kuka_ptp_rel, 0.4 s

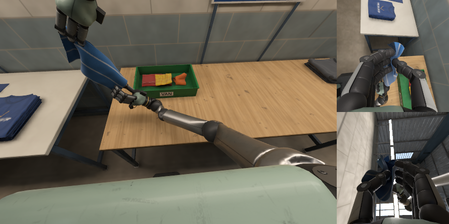R joints 43 3 -75 60 29 60 -21, 544 204 281, -1 74 67, -100 0 -1, 9, tips 0 -14 144, 23 13 147, 0 12 146, -23 12 147. L joints 159 -3 -146 94 -82 36 -42, 554 250 505, 27 65 -71, 96 -18 20, 0, tips 0 6 143, 23 -5 145, 0 -12 147, -23 -6 145. Torso joints 742. Base. Head -5 55. Camera 127 -6 658, 57 -5 -82, -9 -100 0

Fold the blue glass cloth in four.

R: PTP_REL {A1 -0.04, A2 -0.25, A3 0.04, A4 -0.39, A5 -0.02, A6 0.20, A7 -0.05}
R: GRIP(0.0)
R: SET_thumb({thumb_x 0.0, thumb_y 4.6, thumb_z 0.5})
R: SET_index({index_x 0.0, index_y -7.1, index_z 0.0})
R: SET_middle({middle_x 0.0, middle_y -6.0, middle_z 0.0})
R: SET_ring({ring_x 0.0, ring_y -6.2, ring_z 0.1})
L: GRIP(0.0)
